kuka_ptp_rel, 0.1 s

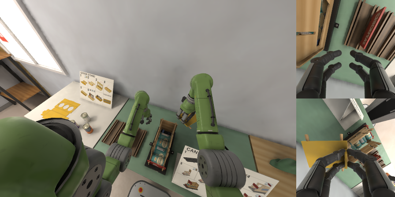R joints -19 5 90 18 79 -165 -49, 512 -36 338, -11 4 -99, -81 58 11, 0, tips 19 -6 146, 18 10 146, -18 9 146, -18 -7 146. L joints 3 -12 55 70 58 -144 -18, 499 212 187, 3 -2 -100, -30 95 -3, 20, tips 19 18 147, 18 -18 147, -18 -18 147, -18 18 147. Torso joints 834. Base. Camera 119 28 880, 63 26 -73, 37 -93 0

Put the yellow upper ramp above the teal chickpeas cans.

R: PTP_REL {A1 0.26, A2 1.17, A3 -1.52, A4 0.09, A5 -0.10, A6 0.19, A7 -0.41}
R: GRIP(0.3)
L: PTP_REL {A1 -0.11, A2 1.01, A3 -0.63, A4 -0.76, A5 -0.32, A6 0.36, A7 -0.19}
L: GRIP(20.4)
SET_base({forward -25.6, left 6.7, turn_left 0.01})
